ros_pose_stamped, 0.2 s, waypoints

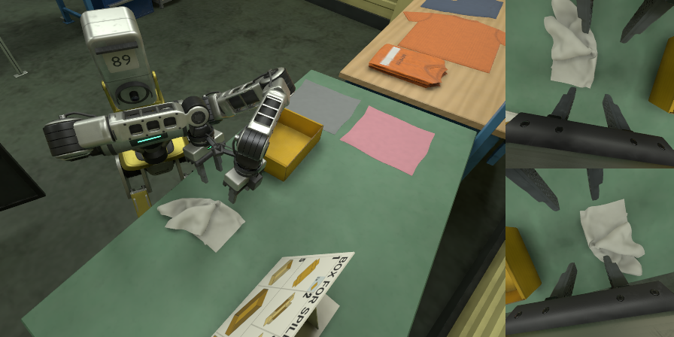R 322 143 966, 16 6 -99, 45 -89 2, 50. L 422 193 967, -14 -12 -98, -45 89 -4, 50. Base. Camera 868 27 1622, -59 27 -76, 40 92 2
right_pose: {position: {x: 0.3224, y: 0.1433, z: 0.9658}, orientation: {x: -0.969, y: -0.231, z: -0.086, w: 0.011}}
right_gripper: {position: 0.0499}
left_pose: {position: {x: 0.4217, y: 0.1927, z: 0.9675}, orientation: {x: 0.230, y: -0.969, z: 0.041, w: 0.080}}
left_gripper: {position: 0.0502}
base: {forward: 0.0000, left: 0.0000, turn_left: 0.000}

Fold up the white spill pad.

right_pose: {position: {x: 0.3277, y: 0.1171, z: 0.9639}, orientation: {x: -0.982, y: -0.172, z: -0.078, w: 0.008}}
left_pose: {position: {x: 0.4326, y: 0.1788, z: 0.9595}, orientation: {x: 0.235, y: -0.969, z: 0.034, w: 0.073}}
left_gripper: {position: 0.0472}
base: {forward: -0.0001, left: 0.0000, turn_left: 0.000}
